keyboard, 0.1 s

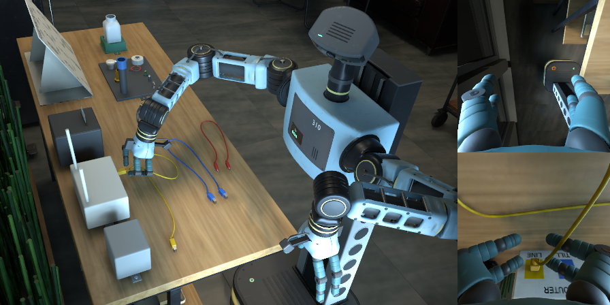R -225 999 1086, -31 94 -14, 43 1 -90, 30, tips 19 -23 109, 19 23 109, -19 23 109, -19 -23 109. L 232 823 623, 0 100 0, -43 0 90, 112, tips 19 66 131, 19 -66 131, -19 -66 131, -19 66 131. Base. Camera 1863, 4 64 77, 100 -7 0

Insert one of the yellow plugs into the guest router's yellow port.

R> x10
